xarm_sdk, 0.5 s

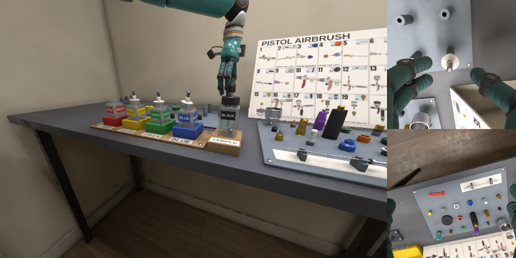R 352 -119 259, 0 0 -100, 0 100 0, 126, tips 0 -75 146, 12 74 147, -12 74 147. L 630 219 93, -1 0 -100, 100 4 -1, 43, tips 0 30 146, 12 -30 147, -12 -29 147. Base. Head 34 20. Camera 169 52 121, 77 53 -35, 56 -83 0
right.set_servo_cartesian([352.5, -119.0, 259.3, -180.0, 0.0, -180.0])
right.set_gripper_position(850)
right.move_thumb(0.0, -74.9, 145.6)
right.move_index(11.5, 73.6, 146.7)
right.move_middle(-11.5, 73.6, 146.7)
left.set_servo_cartesian([629.9, 219.4, 93.1, -179.3, 0.2, 92.3])
left.set_gripper_position(289)
left.move_thumb(0.0, 30.4, 145.7)
left.move_index(11.5, -29.6, 146.8)
left.move_middle(-11.5, -29.5, 146.9)
base.move(0.0, 0.0, 0.0)
head.move(34.3, 20.2)

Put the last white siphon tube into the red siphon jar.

right.set_servo_cartesian([352.3, -118.9, 259.5, -180.0, 0.0, -180.0])
left.set_servo_cartesian([628.0, 222.3, 76.5, -179.7, 0.3, 92.3])
left.set_gripper_position(220)
left.move_thumb(0.0, 25.4, 145.7)
left.move_index(11.5, -24.6, 146.9)
left.move_middle(-11.5, -23.5, 146.9)
base.move(-0.2, -0.1, 0.0)
